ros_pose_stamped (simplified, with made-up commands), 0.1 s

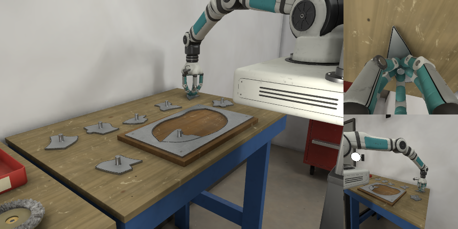R 706 -311 24, 0 0 -100, 84 -54 0, 9, tips 0 -13 147, 12 -4 148, 7 10 147, -7 10 147, -12 -4 147. Base. Camera -162 757 380, 65 -69 -32, -73 -68 -1
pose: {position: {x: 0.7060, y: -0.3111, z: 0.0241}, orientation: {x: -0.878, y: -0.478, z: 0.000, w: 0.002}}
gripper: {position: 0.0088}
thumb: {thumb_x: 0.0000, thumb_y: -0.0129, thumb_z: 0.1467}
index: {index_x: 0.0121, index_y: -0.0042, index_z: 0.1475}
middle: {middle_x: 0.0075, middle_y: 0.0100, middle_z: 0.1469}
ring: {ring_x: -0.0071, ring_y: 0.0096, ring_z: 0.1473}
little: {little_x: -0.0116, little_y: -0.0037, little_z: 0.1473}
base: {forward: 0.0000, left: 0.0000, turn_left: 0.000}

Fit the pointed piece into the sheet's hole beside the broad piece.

pose: {position: {x: 0.7041, y: -0.3066, z: 0.0476}, orientation: {x: -0.878, y: -0.478, z: 0.000, w: 0.002}}
gripper: {position: 0.0000}
thumb: {thumb_x: 0.0000, thumb_y: -0.0039, thumb_z: 0.1420}
index: {index_x: -0.0017, index_y: 0.0008, index_z: 0.1393}
middle: {middle_x: -0.0002, middle_y: -0.0004, middle_z: 0.1397}
ring: {ring_x: 0.0014, ring_y: -0.0025, ring_z: 0.1392}
little: {little_x: 0.0018, little_y: 0.0010, little_z: 0.1396}
base: {forward: 0.0000, left: -0.0002, turn_left: 0.000}
